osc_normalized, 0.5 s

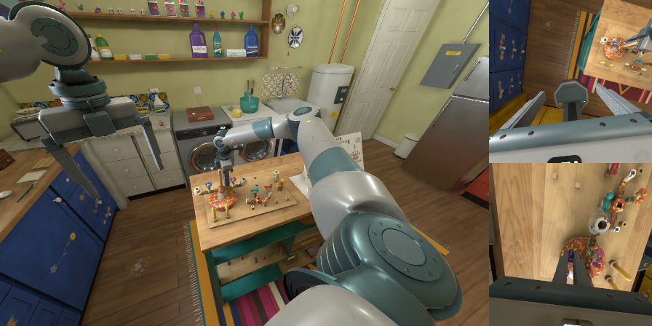R 647 -426 89, 0 -1 -100, -90 43 -1, 11. L 519 -63 430, 0 0 -100, 0 -100 0, 128. Camera 120 -62 682, 59 -55 -59, -68 -73 0

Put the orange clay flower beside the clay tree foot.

[0.004, -0.004, 0.004, 0.000, 0.000, 0.000, 0.64, 0.001, 0.001, 0.000, 0.000, 0.000, 0.000, -1.00]
